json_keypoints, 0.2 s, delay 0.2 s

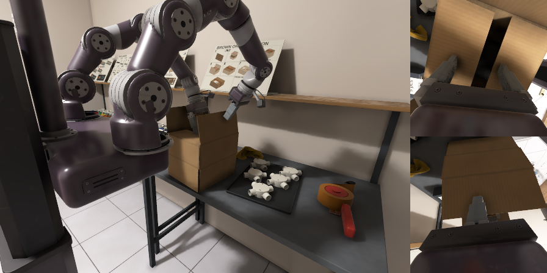R 493 -132 299, -3 53 -85, -100 -4 1, 0. L 488 -5 222, 3 -37 -93, -100 -5 -1, 94. Base. Camera -171 -558 456, 74 60 -30, 64 -77 2
{"right": {"points": [496.5, -196.2, 400.0, 503.2, -131.8, 298.4, 483.2, -132.6, 298.6]}, "left": {"points": [485.2, 39.3, 334.0, 431.4, -7.3, 221.8, 545.2, -2.1, 222.9]}, "base": [0.0, 0.0, 0.000]}

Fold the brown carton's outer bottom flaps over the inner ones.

{"right": {"points": [494.5, -152.9, 364.2, 501.0, -88.6, 262.6, 480.7, -89.4, 262.8]}, "left": {"points": [485.1, 38.5, 331.3, 430.7, -8.1, 219.4, 544.6, -3.1, 220.0]}, "base": [0.1, -0.1, 0.000]}
